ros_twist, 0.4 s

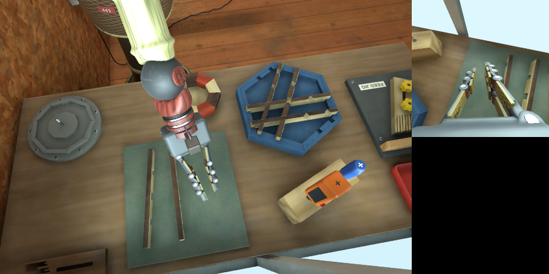R 762 432 104, 50 35 -79, 57 -82 0, 22. Camera 898 464 702, -40 -8 -91, -14 99 -2

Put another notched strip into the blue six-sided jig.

twist: {linear: {x: 0.117, y: -0.140, z: -0.035}, angular: {x: 0.12, y: -0.25, z: -0.59}}
gripper: {position: 0.022}
